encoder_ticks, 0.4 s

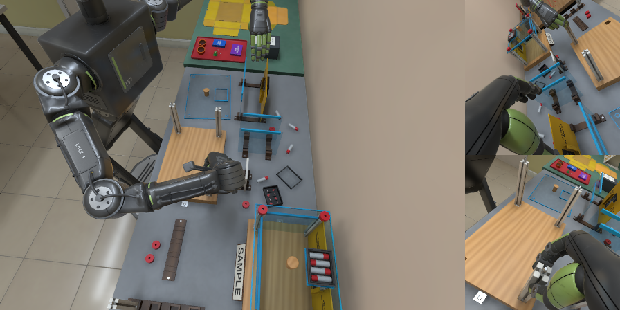R joints 66 37 -66 79 109 -98 -63, 424 -163 168, -28 -13 -95, -37 93 -2, 15, tips 16 28 124, 24 59 124, 10 58 125, -10 43 56, -22 42 51. L joints 70 86 -56 108 122 -73 -44, 389 334 314, 4 -8 -100, -42 90 -8, 96, tips 15 12 123, 21 -106 124, 4 -106 125, -13 -107 122, -28 -104 102. Torso joints 452. Base. Camera 635 -506 892, -19 52 -83, 92 39 3
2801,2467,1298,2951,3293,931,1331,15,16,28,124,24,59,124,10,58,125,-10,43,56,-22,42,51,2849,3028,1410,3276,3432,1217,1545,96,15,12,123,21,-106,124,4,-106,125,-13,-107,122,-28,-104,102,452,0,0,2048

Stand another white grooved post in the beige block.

2789,2466,1292,2941,3286,940,1315,0,18,62,110,21,45,119,5,42,117,-10,43,56,-22,42,51,2851,3024,1410,3273,3429,1214,1548,96,15,12,123,21,-106,124,4,-106,125,-13,-107,122,-28,-104,102,452,0,0,2048
